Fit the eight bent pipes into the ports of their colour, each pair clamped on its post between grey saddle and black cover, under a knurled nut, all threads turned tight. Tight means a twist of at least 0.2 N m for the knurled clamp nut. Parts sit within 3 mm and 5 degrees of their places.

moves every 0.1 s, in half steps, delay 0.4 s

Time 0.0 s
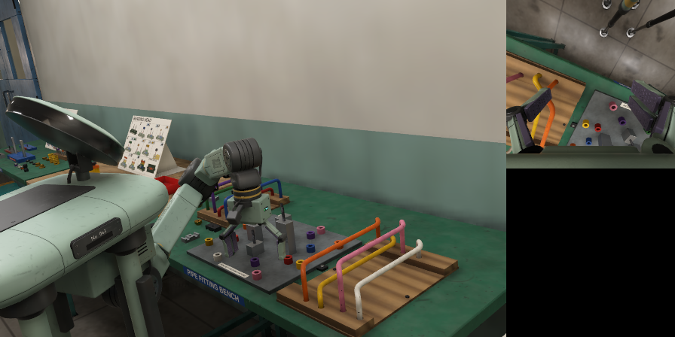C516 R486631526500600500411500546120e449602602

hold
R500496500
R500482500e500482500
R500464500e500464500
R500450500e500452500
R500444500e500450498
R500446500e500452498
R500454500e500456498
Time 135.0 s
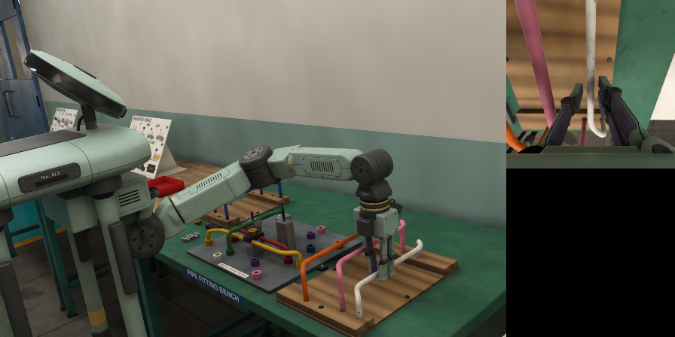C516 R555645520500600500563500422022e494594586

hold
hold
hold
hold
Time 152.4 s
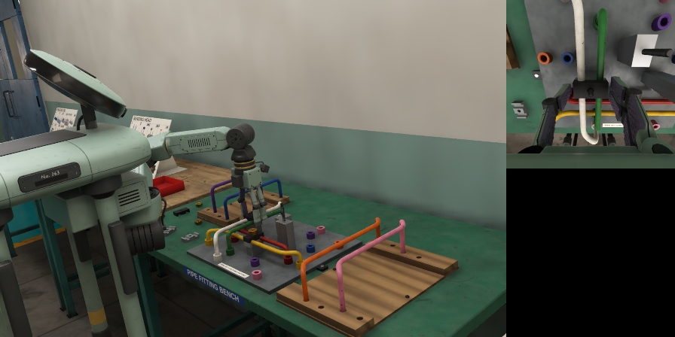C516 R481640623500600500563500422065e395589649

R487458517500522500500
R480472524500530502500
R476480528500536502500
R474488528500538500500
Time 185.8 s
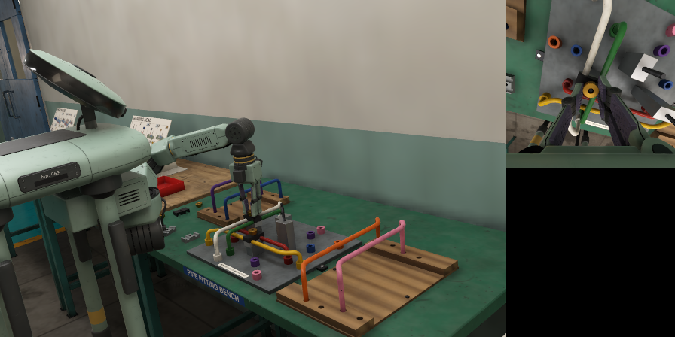C516 R481637623500600500580500439024e398596653

R500500500500614500500e498500500
R500500500500612500500e500500500
R500500500500614500500e498498500
R500500500500614500500e496498500
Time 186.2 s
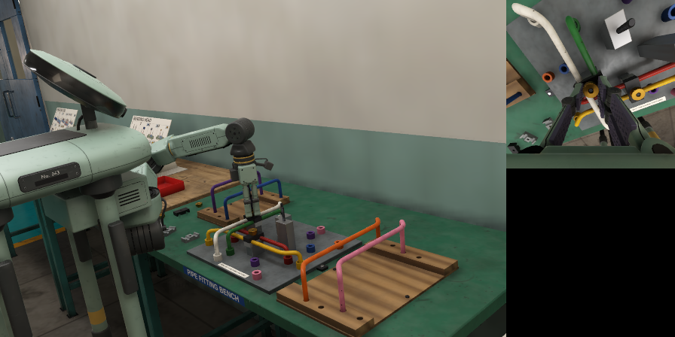C516 R481637623500600500511500401024e398596652

R500500500500614500500e498504502
R498498500500612500500e498498498
R498498500500612500500e500500500
R498498500500612500500e498498500
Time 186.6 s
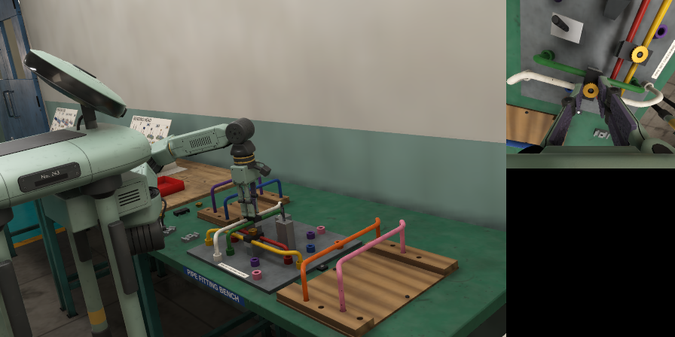C516 R481637623500600500436500423024e398596652

R498498500500614500500e498496498
R498498500500614500500e500502500
R498498500500614500500e498496498
R498498500500616500500e500500500
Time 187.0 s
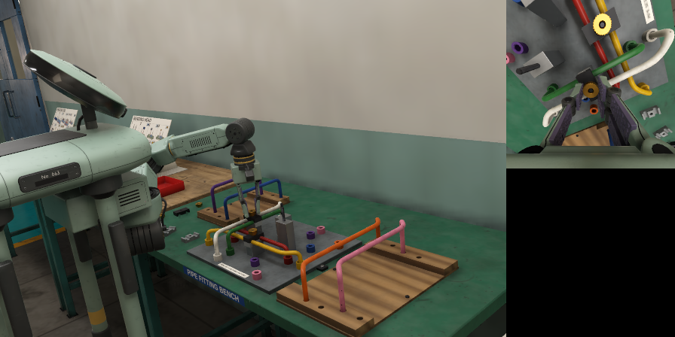C516 R481637623500600500400500493024e398596652

R498498500500608500500e498494498
R500498500500570500500
R500498502500528500500
hold
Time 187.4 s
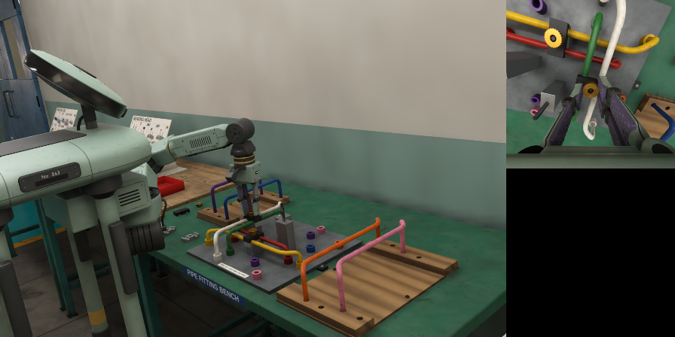C516 R481637623500600500426500567024e398596652

hold
R498500500500482500510
R500500500500462500500e489476491
R500500500500430500500
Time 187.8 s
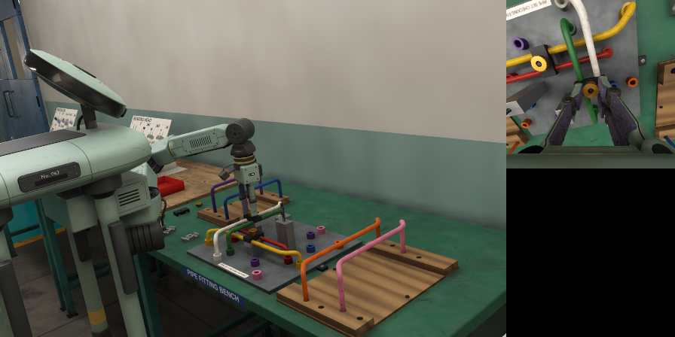C516 R481637623500600500459500591024e398596652

R500500502500404500500
R500500500500394500500e489476489
R500500500500392500500e496488494
R500500500500390500500e498500500
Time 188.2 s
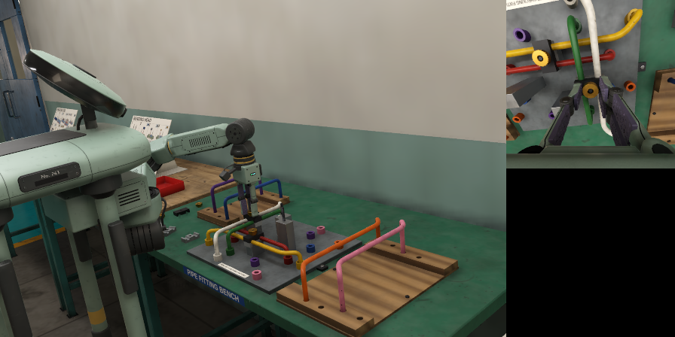C516 R481637623500600500444500583032e397594652

R500500500500390500500e498502500
R500500500500392500500e498498498
R500500500500392500500e500500500
R500500500500392500500e498498500
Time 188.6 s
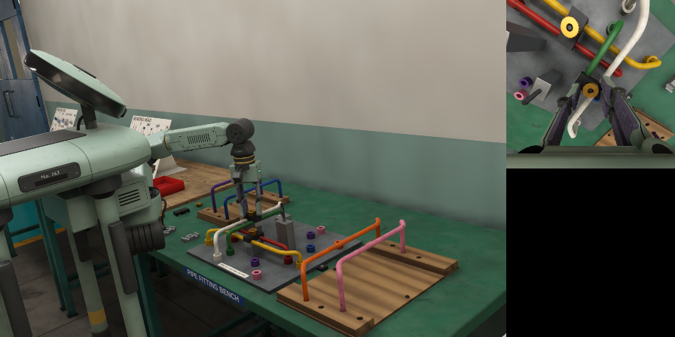C516 R481637623500600500401500511034e395587649

R500500500500390500500e500500500
R500500500500388500500e500502500
R500500500500390500500e500498498
R500500500500392500500e500502502
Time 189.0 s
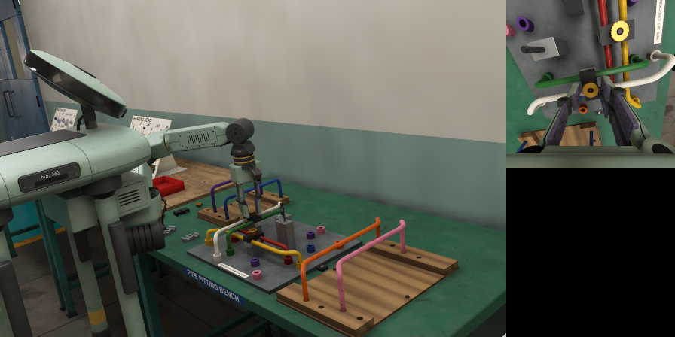C516 R481637623500600500415500447034e395587649

R500500500500390500500e502510506
R500500500500390500500e502504502
R500500500500392502500e502502502
R500500500500388500500e500496498
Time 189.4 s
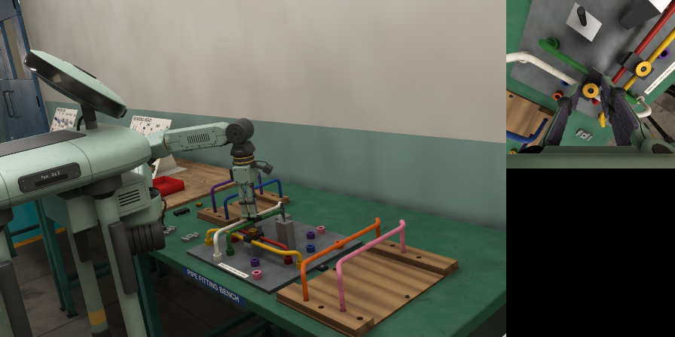C516 R481637623500600500488500401034e395587649

R500500500500390500500e500500500
R500500500500390500500e500502500
R500500500500390500500e500496498
R500500500500392500500e500500500
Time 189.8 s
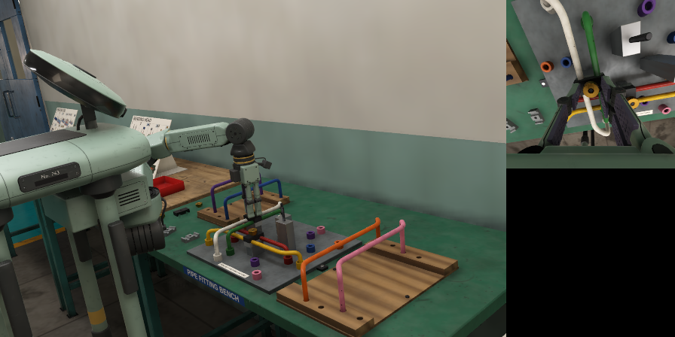C516 R481637623500600500561500421034e395588649

R500500500500392500500e500496498
R500500500498392500500e500502500
R500500500498390502500e495480490
R500500500500390500500e498488494
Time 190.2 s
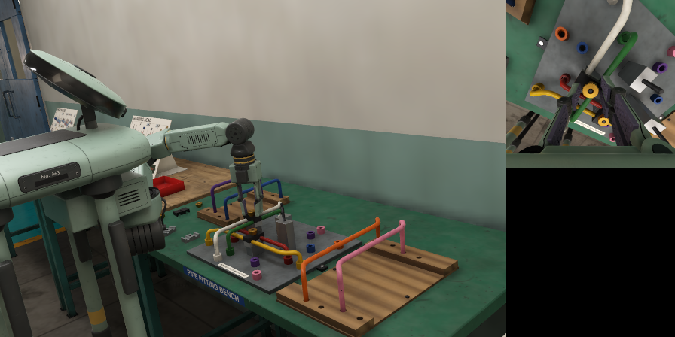C516 R481637623500600500599500488034e395588649

R500500500500394500466e495486492
R500500500500432500500
R500500500500478500500
R500500500500538500500
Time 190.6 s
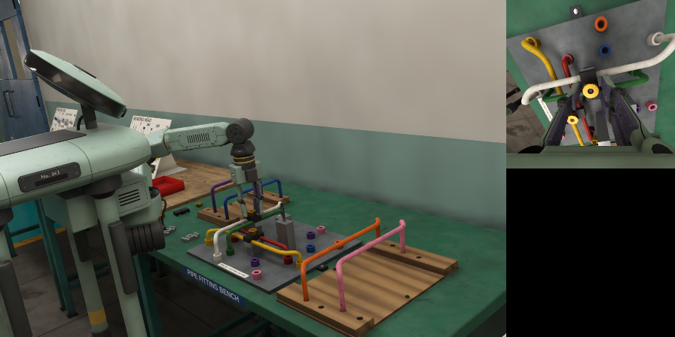C516 R481637623500600499585501553034e395587648

R500500500500586500500
R500500500500612500500e520560529
R500500500500616500500
R500500500500616500500e515538515
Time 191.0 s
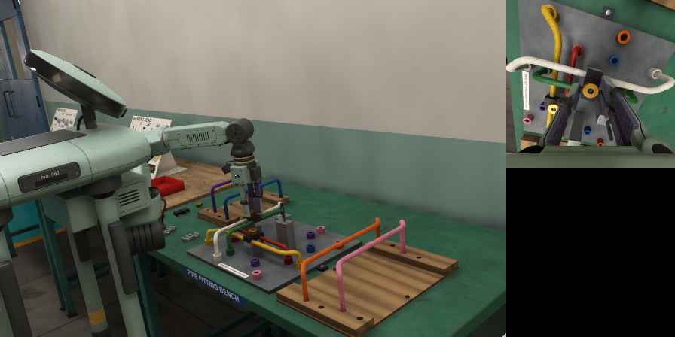C516 R481637623500600500560500580034e394584647

R500500500500614500500e509518507
R500500500500616500500e500500500
R500500500500614498500e500500500
R500500500500616498500e498502500
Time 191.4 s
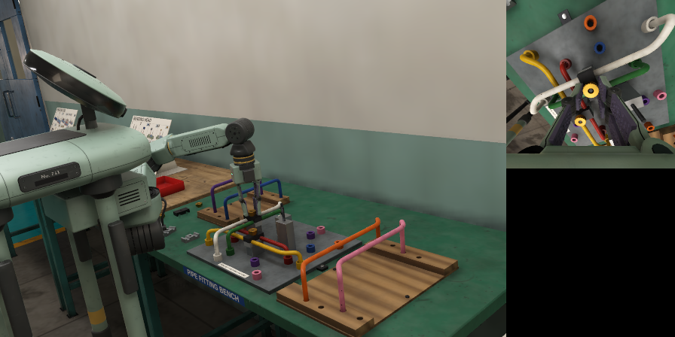C516 R481637623500600499600500506024e398596652

R500500500500618498500e498496498
R500500500500616498500e500502500
R500500500500616498500e498502500
R500500500500614500500e498504502
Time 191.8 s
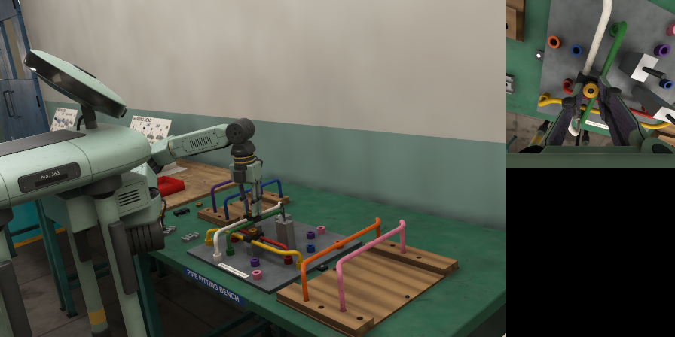C516 R481637623500600500580500440024e398596652

R500500500500614500500e498500500
R500500500500616500500e498500500
R500500500500614500500e500500500
R500500500500616500500e498496498
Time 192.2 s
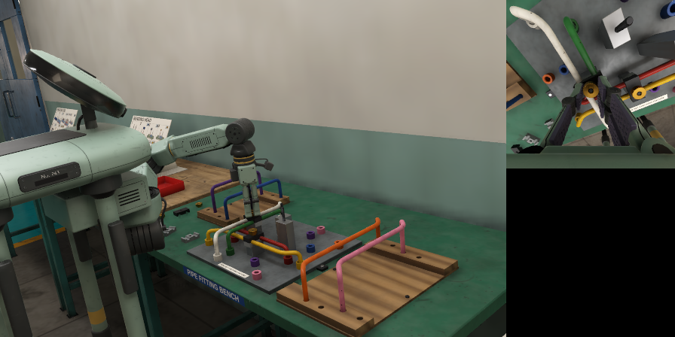C516 R481637623500600500499500400024e398596653

R498500500500614500500e500502500
R498500500500616500500e498500500
R498500500500616500500e498498500
R498500500500616500500e500500500
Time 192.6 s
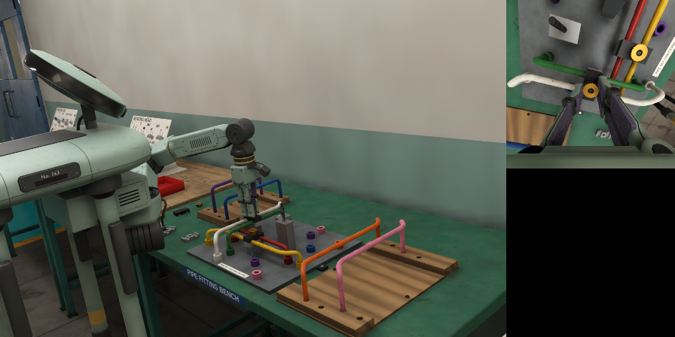C516 R481637623500600500434500425024e398596653

R498500500500616500500e498498498
R498500500500616500500e500502500
R498500500500612500500e498500500
R498498500500590500500e500506502
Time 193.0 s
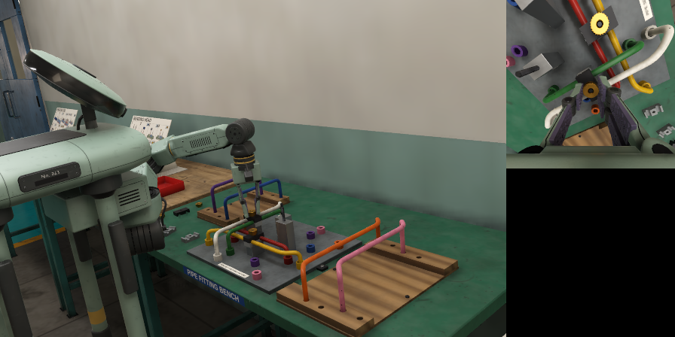C516 R481637623500600500400500507024e398596653

R498498500500570500500e498500500
R500498502498548500500e494490496
R500498502498536500500
R500498502500524500500
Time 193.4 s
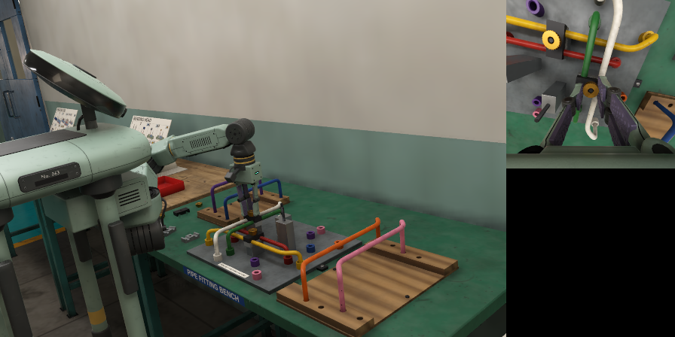C516 R481637623500600500433500574024e398596653

R498498500500516500500
hold
hold
R500498502500508500500e498498500
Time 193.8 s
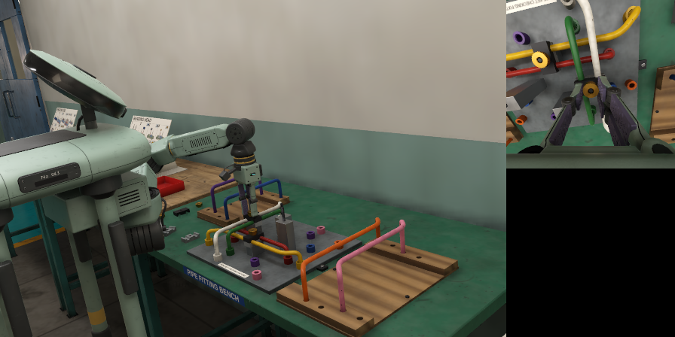C516 R481637623500600499454500589024e398595652

R500498502500516500500
R500498502500516500500
R500498500500510498500
hold
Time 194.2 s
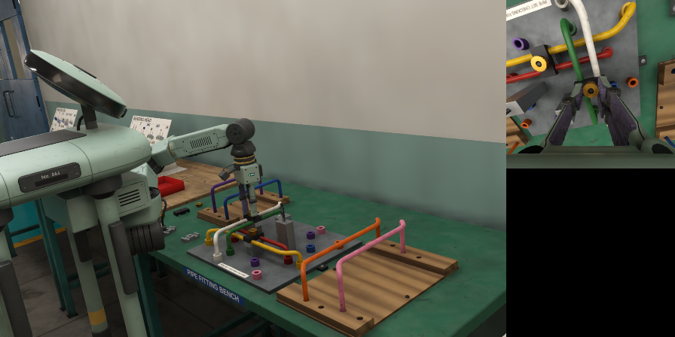C516 R481637623500600499459500591024e398596653

R500498500500502500500
hold
hold
hold
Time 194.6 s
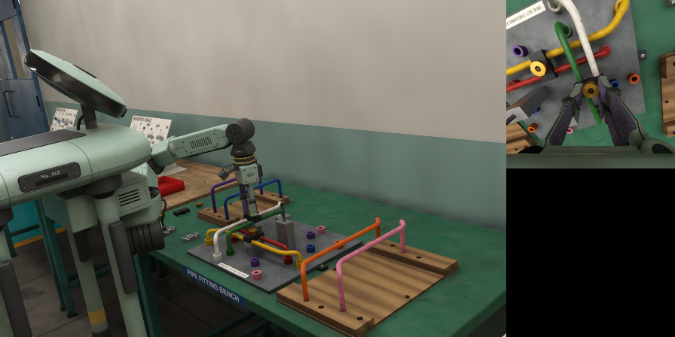C516 R481637623500600499468501595024e398597653

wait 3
R500496502500522500500
R500496502500542500500
R500496502500554500500e504510504
R500496500500552498500e494490496
R500500500500496500500e500500500
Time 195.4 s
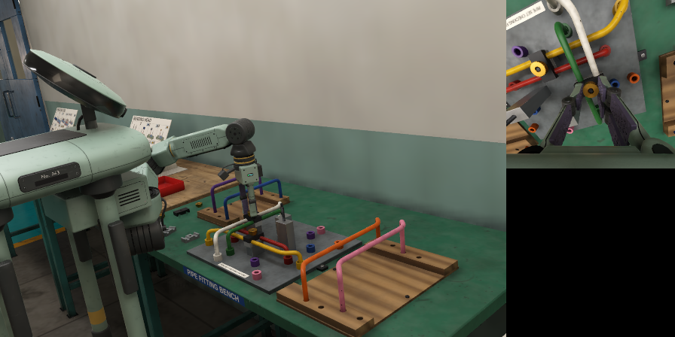C516 R481637623500600499469501595024e398597653

Re506510504
R500500500
hold
hold
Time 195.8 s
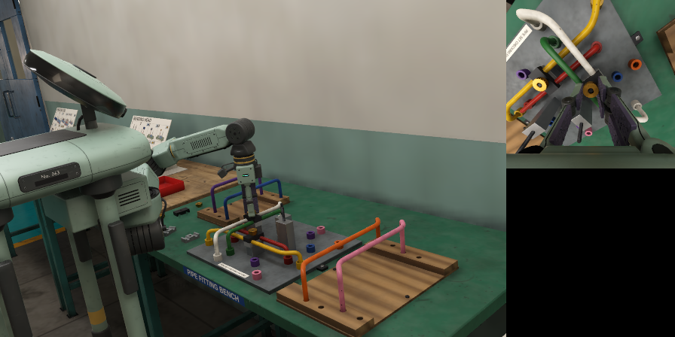C516 R481637623500600499501501600024e399599653

R500500500500482500510
R500500500500462500500
R500500500500436500500
R500500500500416500500e483456483
R500500500500406500500
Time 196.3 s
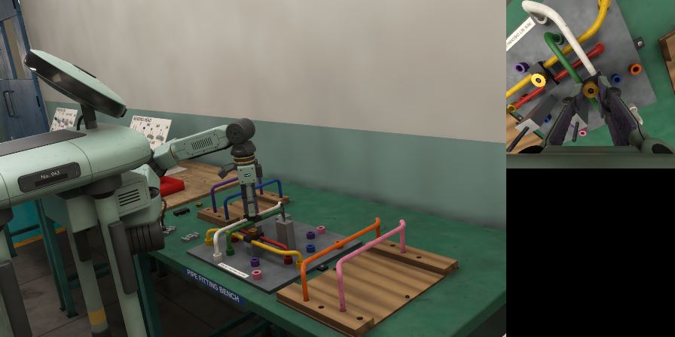C516 R481637623499600499490501599024e400600654

R498500500500406502500
R500500500500404502500e489464485
R500498500500404500500e495484492
R500498500500406500500e500506502
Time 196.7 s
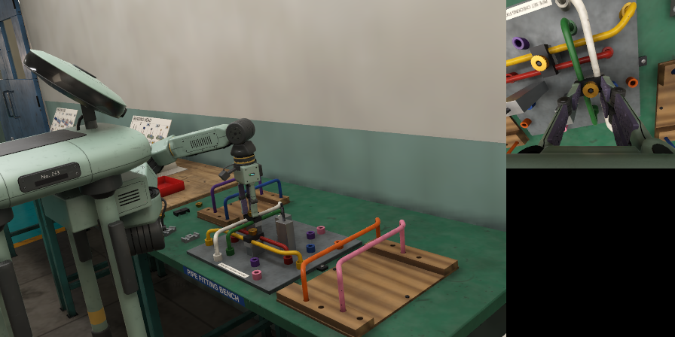C516 R481637623500600499451501587034e398594652

R500500500500412500500e500506502
R500500500500444500500
R500500500500478500500
R500500500500496500500
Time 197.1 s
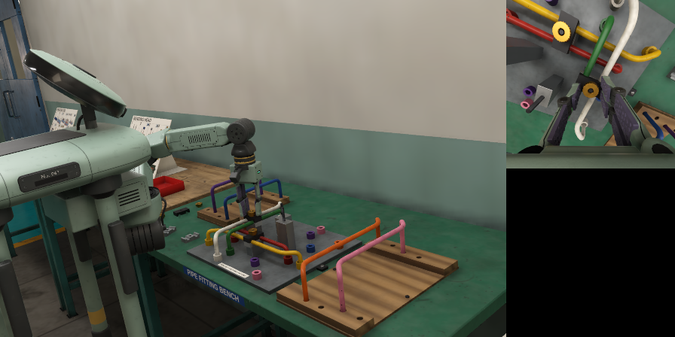C516 R481637623499600499407500537034e395587649

R500500500500500500466
hold
hold
hold
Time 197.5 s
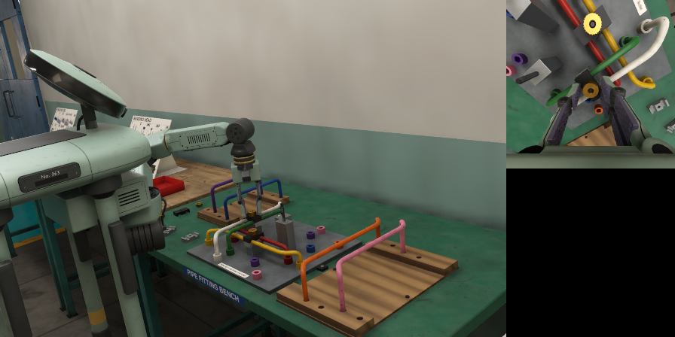C516 R481637623500600499400500496034e395587649

hold
hold
hold
hold
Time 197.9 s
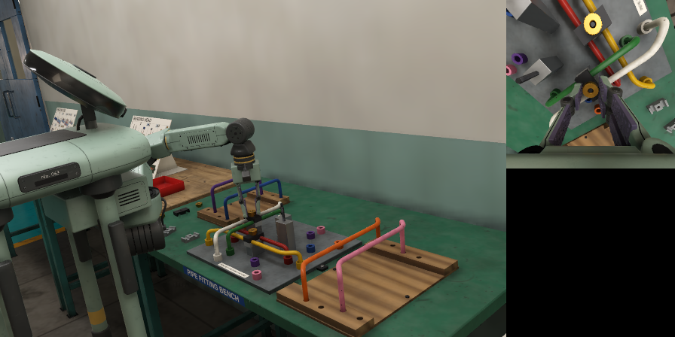C516 R481637623500600499400500496025e395587649

R498500500500516500500
R498500500500532500500
R500500500500540500500
R500500500500540500500
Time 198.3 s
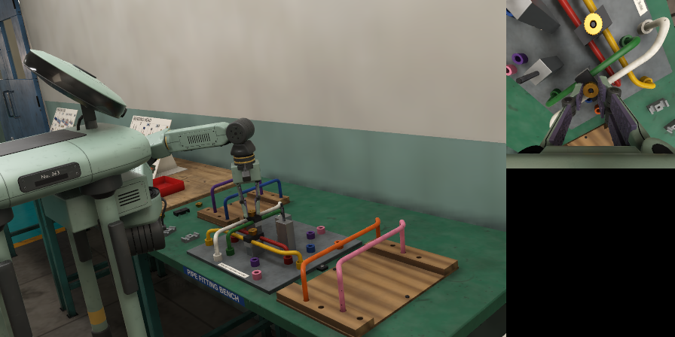C516 R481637623500600499400500496024e395587649

R500500502500536500500
R500500502500532500500
R500500502500524500500
R500500500502518500500
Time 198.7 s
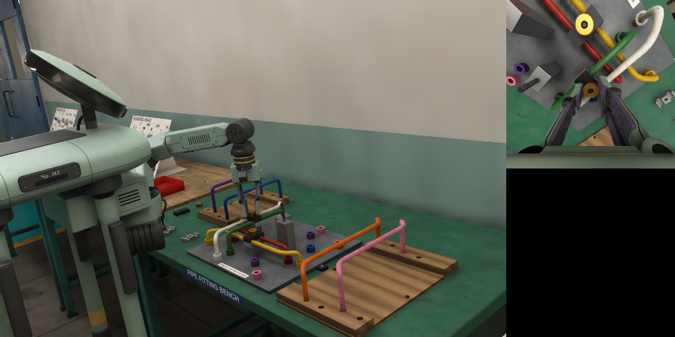C516 R481637623500600499401500513024e396590650

hold
hold
R498500500500510500500
R498500500498518500500
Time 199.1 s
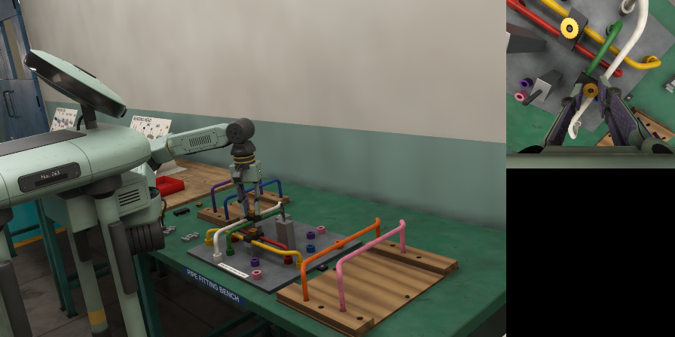C516 R481637623500600499406500533024e397593652

R500500500498518500500
R500500500500512500500
hold
R500500500500504500500
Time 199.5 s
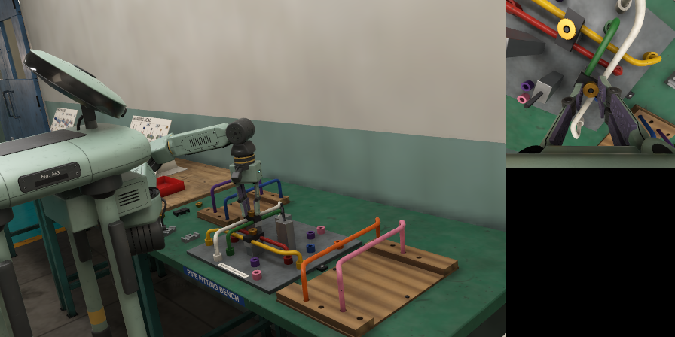C516 R481637623500600500408500538024e397594652

hold
hold
hold
hold
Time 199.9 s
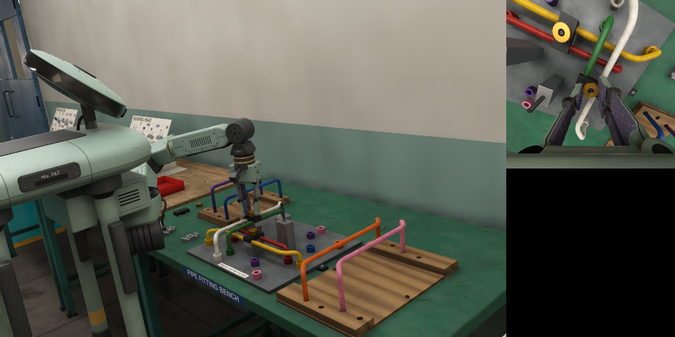C516 R481637623500600499411500545024e398595652

R500502500
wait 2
R500502500500510500500
R500502500500518500500
R500502500500518500500
R500502500500512500500
hold
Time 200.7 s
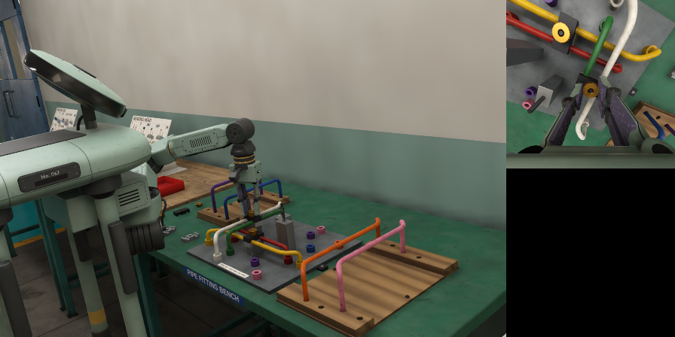C516 R481637623500600499411500546024e398596652

hold
R500502500500512500500
R500502500500518500500
R500502500500518500500e498496498
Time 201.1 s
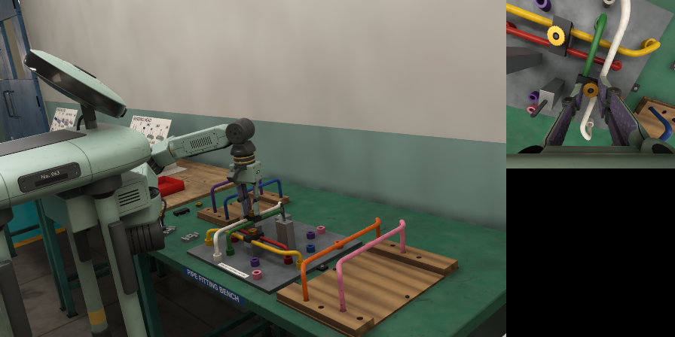C516 R481637623500600499416500555024e398597653

R498502498500512500500e494484494
hold
hold
hold
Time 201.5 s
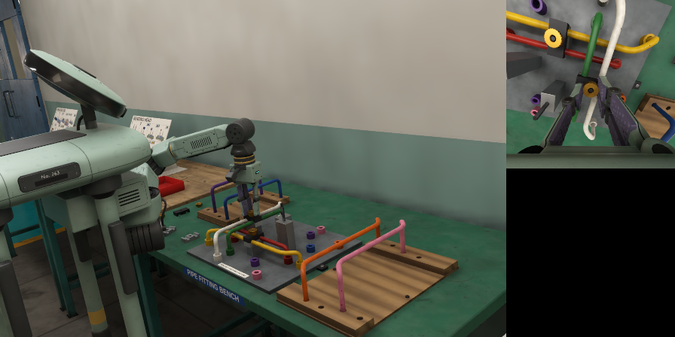C516 R481637623500600499421500561024e399598653

R500502500500510502500
R500502500500518502500
R500502500500518500500
R500502500500512500500
hold
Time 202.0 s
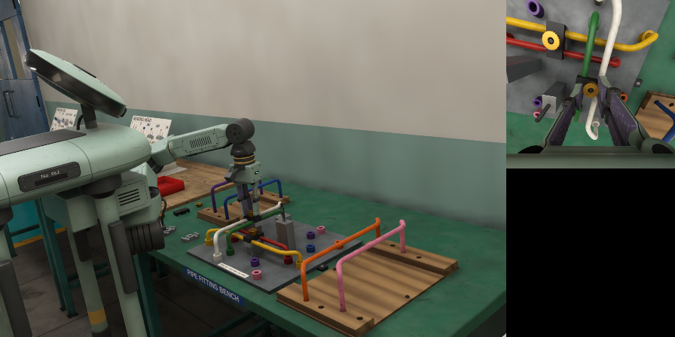C516 R481637623500600499423500564024e398596653

hold
R500502500500502500512
hold
hold
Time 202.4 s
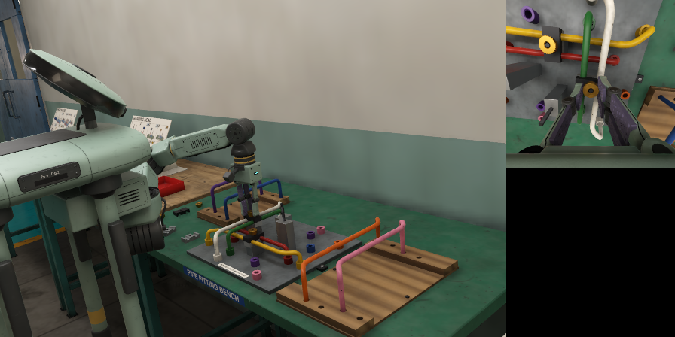C516 R481637623499600500430500571024e399597653

hold
hold
hold
R500488500
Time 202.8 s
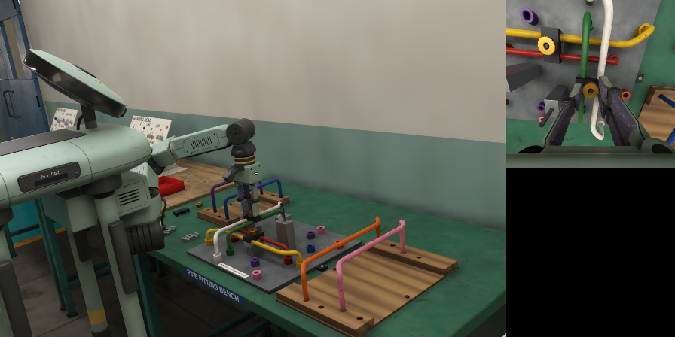C516 R481637623499600500430500572034e399597653

R498472500
R496456502500498500500
R490450505500492500535
R477458510500482500500
R463474517500472500500
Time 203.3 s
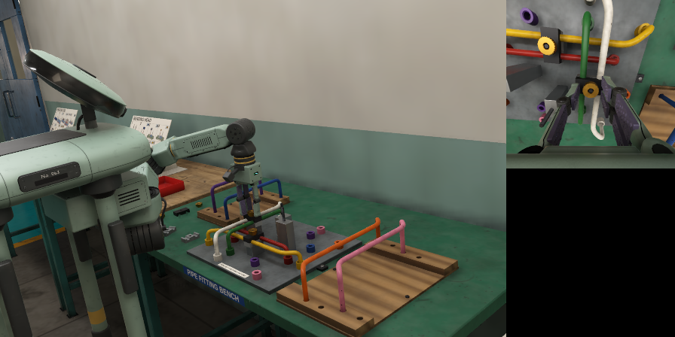C516 R481636623499600500430500572036e399597653

R453488522500464500500
R452498524500460500500e439492483
R450506524500460502500e436492481
R449510522500462502500e438498481
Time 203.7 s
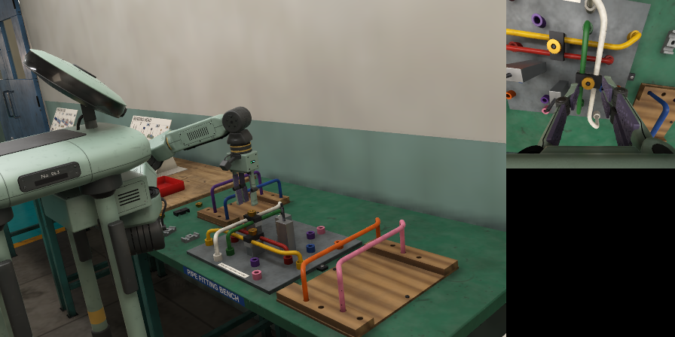C516 R479627624500600500426500567041e397593651

R449514522500460500500e438502479
R449516522500460500500e438504477
R450516524500460502500
R450518524500460502500
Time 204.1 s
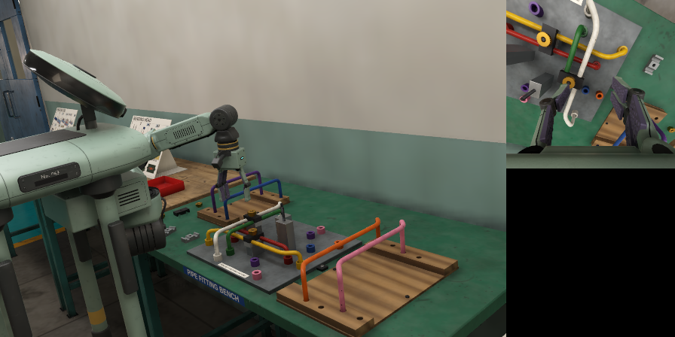C516 R468626629500600500410500543071e382591647

R450520524500460500500
R449520522500462500500
R449522522500462502500
R449524522500460502500
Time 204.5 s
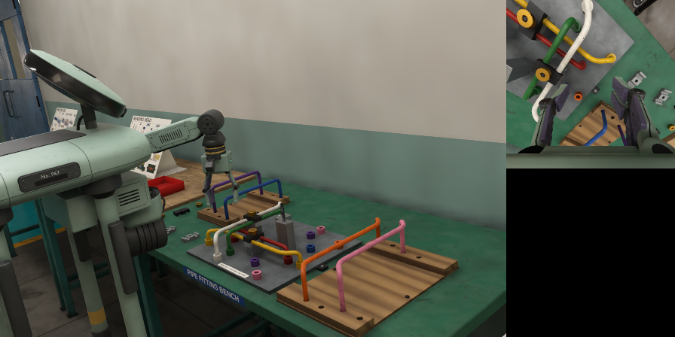C516 R458629633500600500402500518071e372592643

R451526522500460500500
R449528522500462500500
R450530524500462500500e451506460
R449532522500462502500e455504459
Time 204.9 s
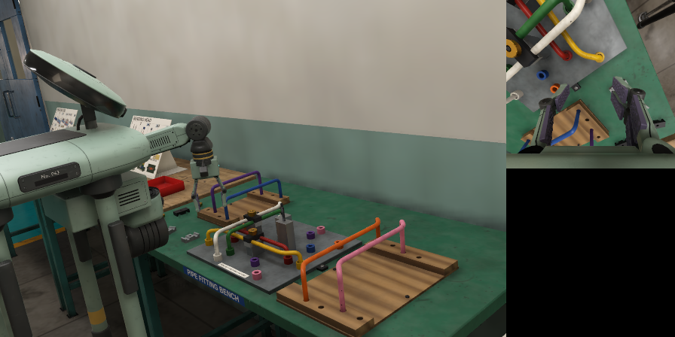C516 R447634638499600499401499487071e358595635

R451536522500462502500
R455542519500464500500
R463544517502470500500
R473544510502478502500
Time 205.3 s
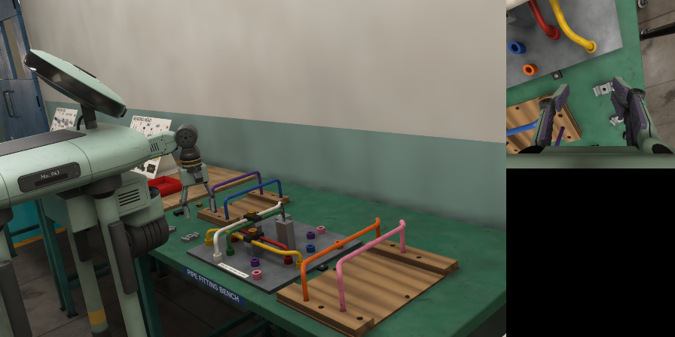C516 R437640642500600499407500463071e350597629

R484536507500488502500
R494524504500496500500
R498512500
hold
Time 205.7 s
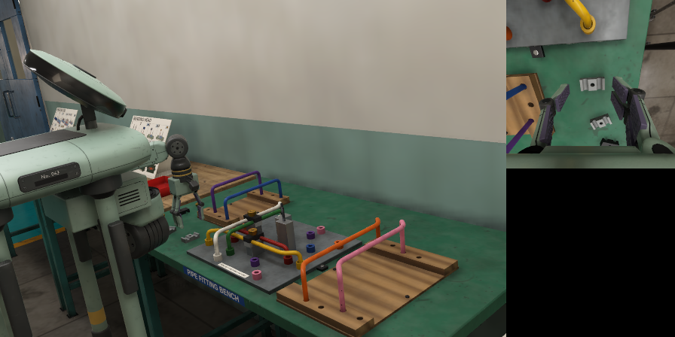C516 R428648646500600499420499441071e342600622

hold
hold
R500508502
R500518504
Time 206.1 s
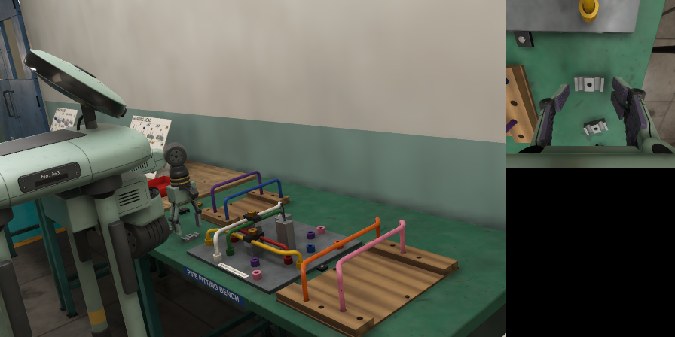C516 R426653647500600499423499436071e340602621

R502528504500502500500
R502532502
R500526502
R500516502
R500506500
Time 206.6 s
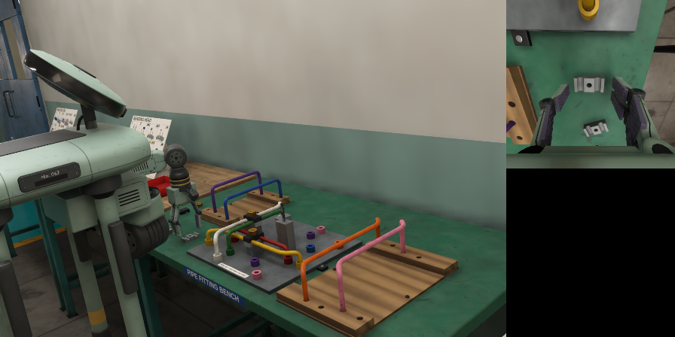C516 R426656647499600499423499436071e340604621

hold
hold
R500500500500500500460
R500500500500500500460
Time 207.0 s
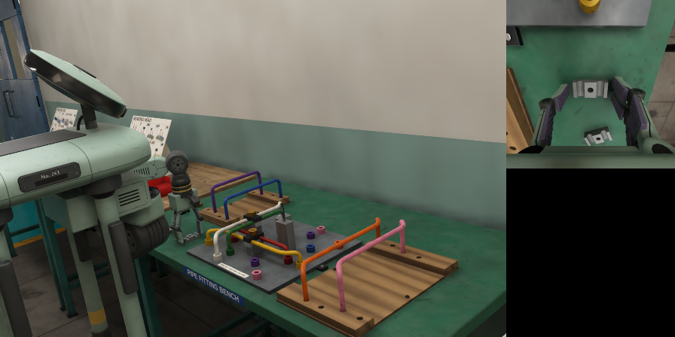C516 R426661647499600499422499437071e340606622

R500500500500500500460
R500500500500500500460
R500500500500500500460
R500500500500500500490
